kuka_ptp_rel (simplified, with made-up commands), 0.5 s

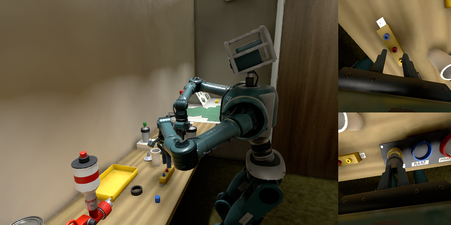R joints 102 11 -103 104 98 -77 91, 370 22 119, 1 0 -100, 0 -100 0, 15. L joints 71 55 -76 118 -101 93 -74, 396 217 77, 0 0 -100, 71 -71 0, 37. Torso joints 398. Base. Camera 66 1090 606, 32 -91 -28, -95 -32 -5

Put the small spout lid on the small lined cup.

R: PTP_REL {A1 -1.20, A2 -0.35, A3 -0.88, A4 -0.52, A5 -1.22, A6 0.80, A7 0.01}
R: GRIP(7.0)
L: PTP_REL {A1 0.03, A2 -0.06, A3 0.02, A4 -0.30, A5 0.11, A6 0.02, A7 -0.23}
SET_torso({t1 -0.8})
